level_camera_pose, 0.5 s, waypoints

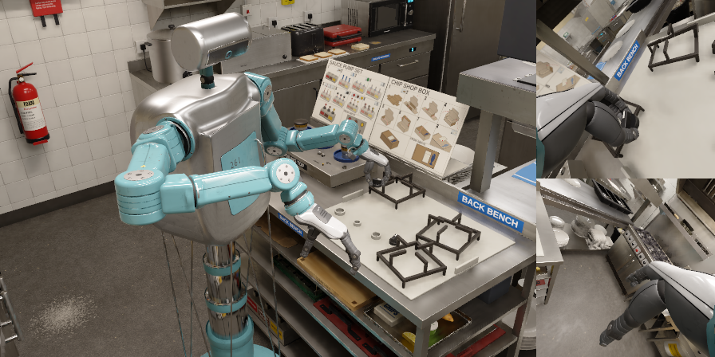R 98 687 899, 0 100 0, 89 0 -46, 96, tips 15 -12 123, 21 106 124, 4 106 125. L 342 889 1600, 1 100 -1, -100 1 -5, 25, tips 15 -27 124, 21 -68 125, 4 -66 125. Base. Camera 1006, -2 47 88, 100 5 0
R524672475500600500589500454096t500500500i500500500m500500500 L585722650501600499400501495025t500500500i500500500m500500500 B500500500

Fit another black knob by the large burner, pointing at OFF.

L563716695501600500412501452010t501487497i500509498m500505499
